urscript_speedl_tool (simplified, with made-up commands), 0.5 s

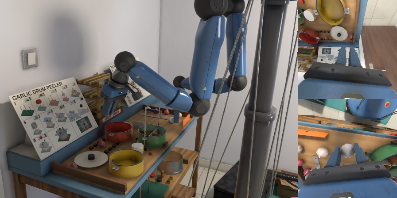R 176 615 1574, -3 100 1, -11 1 -99, 44. L -149 386 1048, -32 92 23, -60 0 -80, 14. Base. Camera 1480, 1 30 95, 100 -3 0

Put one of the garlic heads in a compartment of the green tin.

right: speedl(in_tool([-0.067, 0.210, -0.098, 0.06, -0.20, -0.56]), a=5)
right: rq_move(163)
left: speedl(in_tool([0.000, 0.000, 0.000, 0.00, 0.00, 0.00]), a=5)
left: rq_move(217)
set_base([0.000, 0.000, 0.000])
